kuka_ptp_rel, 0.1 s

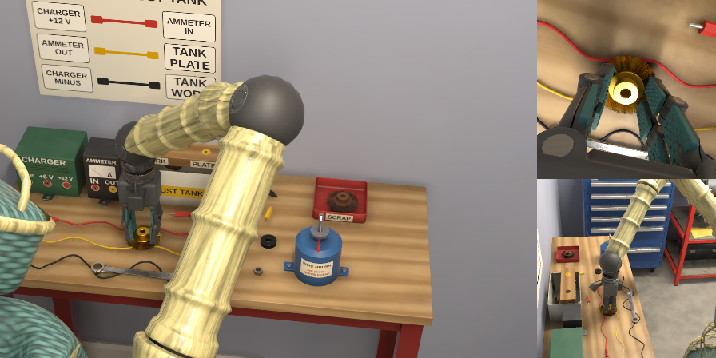R joints 136 13 38 108 -46 -50 49, 682 -10 812, 0 1 -100, 12 -99 -1, 39. Torso joints 433. Camera -654 -541 2111, 76 15 -63, 22 -98 3

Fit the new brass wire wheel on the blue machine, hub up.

PTP_REL {A1 0.00, A2 0.02, A3 -0.03, A4 0.03, A5 -0.02, A6 0.06, A7 -0.01}
GRIP(0.2)
